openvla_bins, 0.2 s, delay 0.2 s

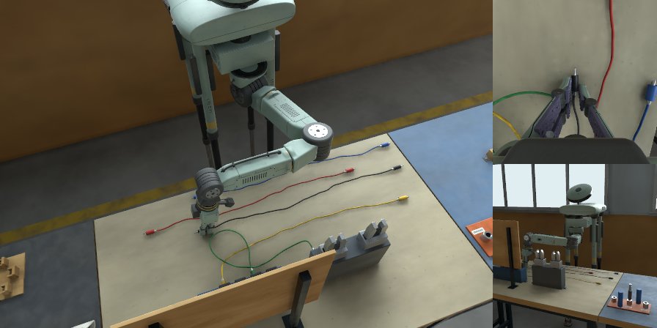R -136 212 1193, -13 63 76, -32 -75 58, 12. Base. Camera 1099, -4 -59 -80

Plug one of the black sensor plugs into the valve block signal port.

127 122 118 127 126 124 0 128 128 128
